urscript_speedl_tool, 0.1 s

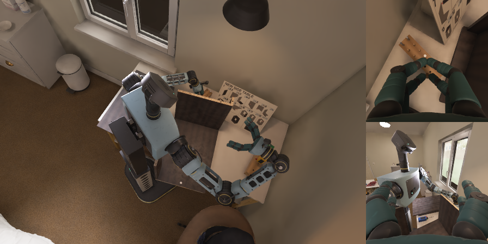R 330 969 387, -78 0 63, 63 1 78, 112, tips 18 -73 127, 19 73 127, -19 73 127, -19 -73 127. L 258 1538 924, 41 91 2, 4 0 -100, 0, tips 18 6 130, 19 -7 131, -19 -9 131, -19 11 131. Base. Camera 2448, 7 91 40, 100 -8 0

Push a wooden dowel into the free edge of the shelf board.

speedl(in_tool([0.000, 0.000, 0.000, 0.00, 0.00, 0.00]), a=5) # right
rq_move(0) # right
set_thumb([0.000, 0.000, 0.000]) # right
set_index([0.000, 0.000, 0.000]) # right
set_middle([0.000, 0.000, 0.000]) # right
set_ring([0.000, 0.000, 0.000]) # right
speedl(in_tool([0.053, 0.041, -0.217, 0.00, 0.00, 0.00]), a=5) # left
rq_move(255) # left
set_thumb([0.000, 0.000, 0.000]) # left
set_index([0.000, 0.000, 0.000]) # left
set_middle([0.000, 0.000, 0.000]) # left
set_ring([0.000, 0.000, 0.000]) # left
set_base([0.000, 0.000, 0.00])
